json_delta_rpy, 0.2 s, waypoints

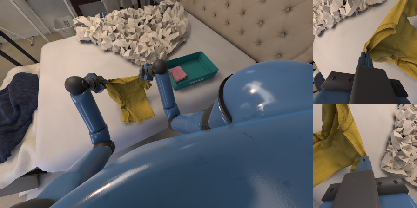R 576 -162 212, 63 28 -73, 77 -38 52, 2. L 604 62 239, 60 -33 -73, -80 -26 -54, 2. Base. Camera 88 -29 735, 42 -22 -88, -45 -89 0

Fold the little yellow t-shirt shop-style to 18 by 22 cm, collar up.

{"right": {"position": {"x": 22.4, "y": -0.1, "z": -20.0}, "grip": 0.05}, "left": {"position": {"x": 22.4, "y": -0.1, "z": -20.0}, "rotation": {"roll": 0.3, "pitch": -0.5, "yaw": -0.4}, "grip": 0.01}, "base": {"forward": -0.7, "left": -0.8, "turn_left": 0.0}}
